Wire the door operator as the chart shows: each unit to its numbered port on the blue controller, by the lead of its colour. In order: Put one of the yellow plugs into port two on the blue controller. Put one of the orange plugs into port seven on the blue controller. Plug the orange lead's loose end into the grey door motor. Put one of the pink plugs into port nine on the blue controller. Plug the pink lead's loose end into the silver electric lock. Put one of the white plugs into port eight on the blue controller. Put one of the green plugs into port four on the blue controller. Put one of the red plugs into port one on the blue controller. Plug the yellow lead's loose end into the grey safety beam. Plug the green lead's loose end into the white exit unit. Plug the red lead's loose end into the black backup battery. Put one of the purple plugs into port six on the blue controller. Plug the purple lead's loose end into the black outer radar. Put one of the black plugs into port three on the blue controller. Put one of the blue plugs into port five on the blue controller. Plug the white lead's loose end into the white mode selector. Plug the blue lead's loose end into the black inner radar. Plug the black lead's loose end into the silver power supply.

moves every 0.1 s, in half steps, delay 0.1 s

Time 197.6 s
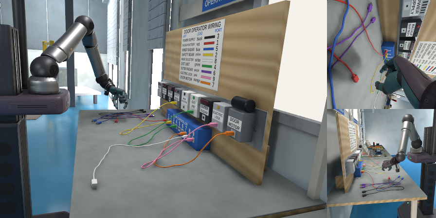C512 R437575599510568427599500513016t515525624i515569625m506543574r490540566l479539559e393466583

hold
hold
hold
hold
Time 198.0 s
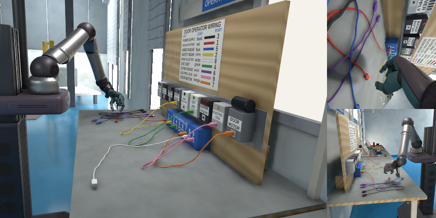C512 R434578602505568427600500507016t515525624i515569625m506543574r490540566l479539559e393469585

hold
hold
R503498496
R504498495
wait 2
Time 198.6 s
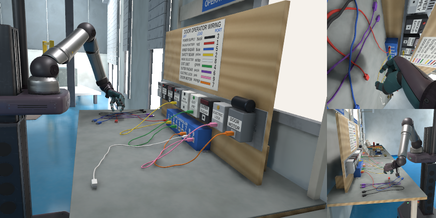C512 R435578602505568427600500507016t515525624i515569625m506543574r490540566l479539559e394469584

hold
R498526485
R500552470e502526517
R500570463e504536523
R499564469e503536521
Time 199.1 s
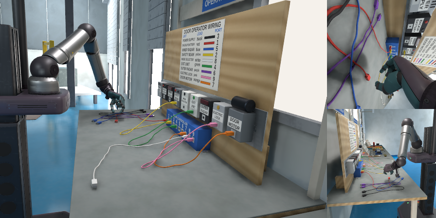C512 R435583599505568427600500506016t515525624i515569625m506543574r490540566l479539559e394472586

R497550479e502530517
R499536487
R500520491
hold
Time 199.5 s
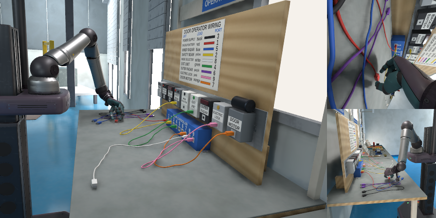C512 R435591596505568427600500507016t515525624i515569625m506543574r490540566l479539559e395476589

hold
hold
Rt500503500i500496500
hold
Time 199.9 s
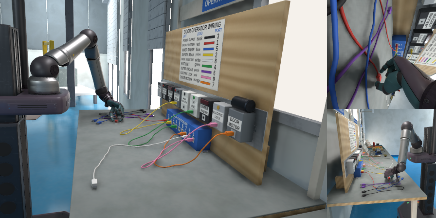C512 R435592596505568427600500507015t515526624i515568625m506543574r490540566l479539559e395477589

Rt500503500i500496500
Rt500503500i500496500
Ri500496500
Rt500503500i500496500
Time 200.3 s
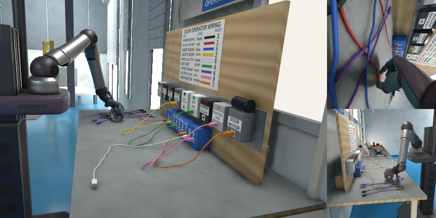C512 R435592596505568427600500507009t515529624i516563625m506543574r490540566l479539559e395476589

Rt500503500i500495500
Rt500503500i500495500
Rt500503500i500497500
Rt500504499i501495498m500500499
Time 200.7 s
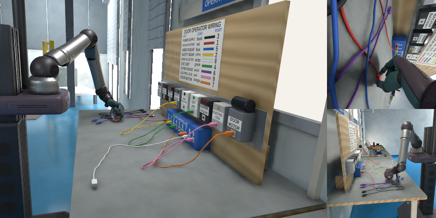C512 R435592596505568427600500507005t515531624i516560626m506543575r490540566l479539559e395476589

Rt501511497i502489496m500500497r500500497l500500498
Rt502516494i503484493l501500497
Rm500500497r500500497
Rt501516495i502484494m500500497r500500497l501501498
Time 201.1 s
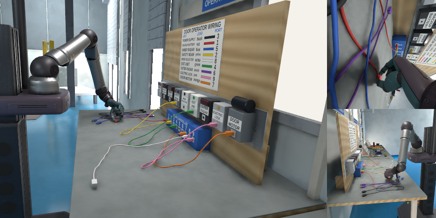C512 R435592596505568427600500507003t515532624i516558625m506543572r490540563l479539557e395476589

Rm500500497r500500497l500500498
Rm500500497r500500497l500500498
Rt502516495i503484494m500500497r500500497l500500498
hold
